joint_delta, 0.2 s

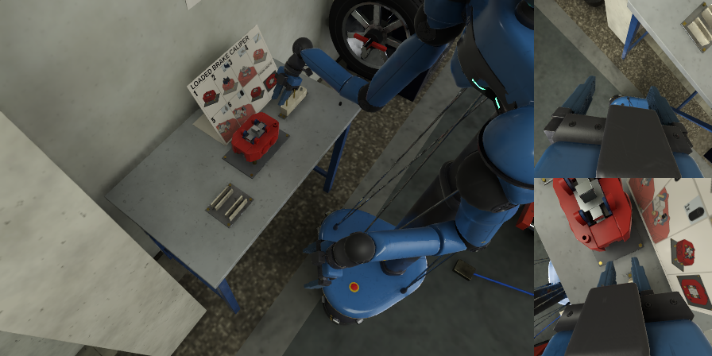R joints 45 10 88 30 -94 -81, 458 -441 149, 39 32 -87, 63 -78 0, 30. L joints 11 -27 133 5 -77 -11, 369 250 203, 48 0 -88, 0 -100 0, 94. Torso joints 845. Base. Camera 471 532 1274, 2 -48 -88, -100 -1 -2

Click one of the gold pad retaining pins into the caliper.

R525536447502457393500 B500500500
